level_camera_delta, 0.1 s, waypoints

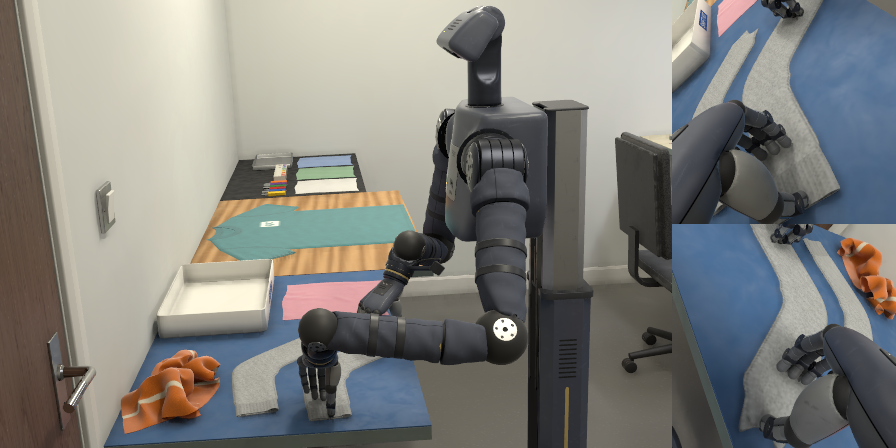R 66 732 1684, -1 100 -1, -75 -2 -66, 47, tips 15 16 125, 21 77 125, 4 78 125, -12 78 122, -27 80 109. L -52 731 1409, 0 100 2, 7 2 -100, 47, tips 15 -16 125, 21 -77 125, 4 -78 125, -12 -78 122, -28 -80 109. Base. Camera 748, -1 26 97, 100 6 0

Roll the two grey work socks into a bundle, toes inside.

R500502500501499500491t500505500i500496500m500496500r500496500l500496500 L500501500500500500491t500495500i500504500m500504500r500504500l500506500 B500500500
